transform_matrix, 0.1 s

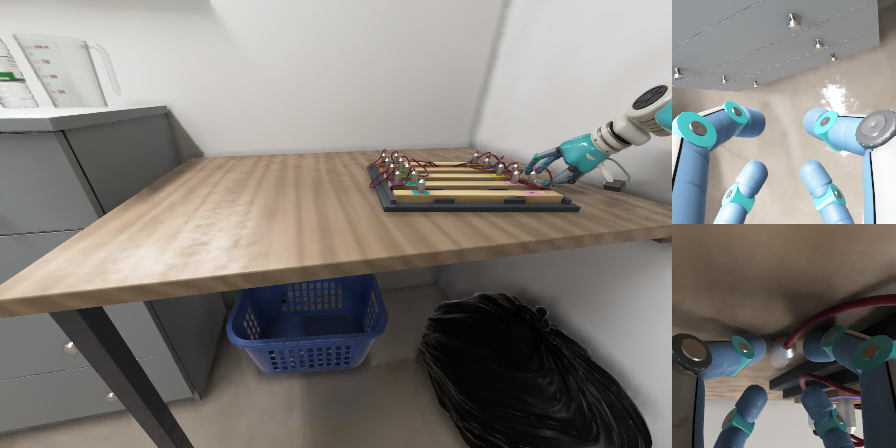R 603 -657 23, 67 7 -74, 45 75 48, 34, tips 0 -23 123, 24 0 123, 0 24 123, -24 0 123. L 461 458 213, 51 24 -83, 37 -93 -4, 35, tips 0 25 123, 24 0 123, 0 -24 123, -23 0 123. Base. Head -14 29. Camera 166 -23 204, 85 -22 -48, -25 -97 0
right matrix: -0.592 0.455 0.666 0.603 0.656 0.751 0.071 -0.657 -0.468 0.479 -0.743 0.023; gripper: 0.034; thumb: 0.000 -0.023 0.123; index: 0.024 0.000 0.123; middle: 0.000 0.024 0.123; ring: -0.024 0.000 0.123
left matrix: 0.775 0.371 0.511 0.461 0.288 -0.928 0.237 0.458 0.562 -0.037 -0.826 0.213; gripper: 0.035; thumb: 0.000 0.025 0.123; index: 0.024 0.000 0.123; middle: 0.000 -0.024 0.123; ring: -0.023 0.000 0.123
base: 0.000 0.000 0.000
head: -0.251 0.498

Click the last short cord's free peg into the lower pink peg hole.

right matrix: -0.592 0.455 0.665 0.604 0.656 0.751 0.071 -0.657 -0.468 0.478 -0.743 0.021; gripper: 0.035; thumb: 0.000 -0.024 0.123
left matrix: 0.776 0.371 0.510 0.461 0.288 -0.928 0.237 0.458 0.561 -0.037 -0.827 0.213; ring: -0.024 0.000 0.124
